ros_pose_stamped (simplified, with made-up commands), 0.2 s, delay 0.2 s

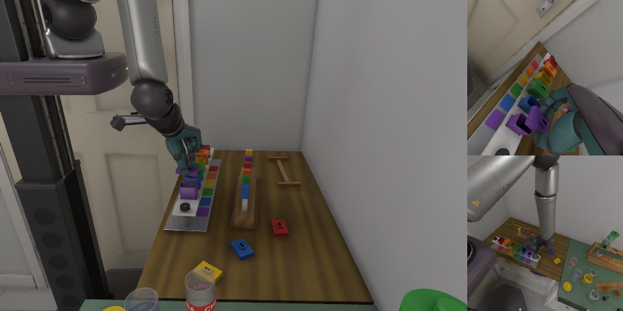R 351 -160 147, 24 -2 -97, 9 100 0, 29, tips 15 24 124, 24 69 125, 6 68 125, -10 43 56, -22 42 51. Camera 438 -843 493, 4 91 -42, 100 -4 1
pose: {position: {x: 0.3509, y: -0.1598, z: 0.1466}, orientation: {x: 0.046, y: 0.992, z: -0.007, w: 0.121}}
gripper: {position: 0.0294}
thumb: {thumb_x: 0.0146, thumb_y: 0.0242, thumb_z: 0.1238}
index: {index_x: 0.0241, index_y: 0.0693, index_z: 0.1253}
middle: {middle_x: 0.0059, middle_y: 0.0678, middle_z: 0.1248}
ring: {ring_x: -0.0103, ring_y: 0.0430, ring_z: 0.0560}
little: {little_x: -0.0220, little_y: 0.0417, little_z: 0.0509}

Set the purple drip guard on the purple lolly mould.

pose: {position: {x: 0.3479, y: -0.1553, z: 0.1168}, orientation: {x: 0.027, y: 0.976, z: -0.052, w: 0.210}}
gripper: {position: 0.0142}
thumb: {thumb_x: 0.0161, thumb_y: 0.0405, thumb_z: 0.1199}
index: {index_x: 0.0231, index_y: 0.0616, index_z: 0.1234}
middle: {middle_x: 0.0057, middle_y: 0.0609, middle_z: 0.1222}
ring: {ring_x: -0.0104, ring_y: 0.0433, ring_z: 0.0559}
little: {little_x: -0.0216, little_y: 0.0416, little_z: 0.0511}
